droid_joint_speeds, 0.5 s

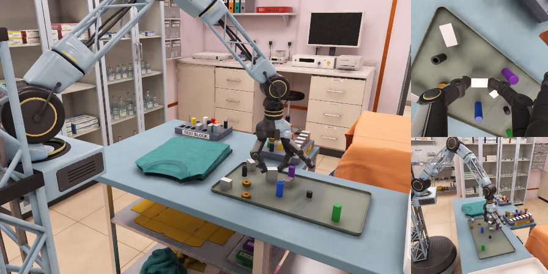R joints 22 45 -23 98 24 39 2, 612 -440 60, 2 -4 -100, 52 -85 5, 33, tips 0 -29 176, 30 125 157, 0 27 178, -30 125 157. Torso joints 505. Base. Camera -392 -756 537, 81 47 -34, 50 -86 0

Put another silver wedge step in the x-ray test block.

[-0.03, -0.03, -0.04, -0.01, 0.00, 0.05, 0.09, 0.90, 0.000, 0.025, -0.008, 0.000, -0.027, 0.021, 0.000, -0.037, -0.012, 0.000, -0.028, 0.022, 0.000, 0.000, 0.000, 0.000]
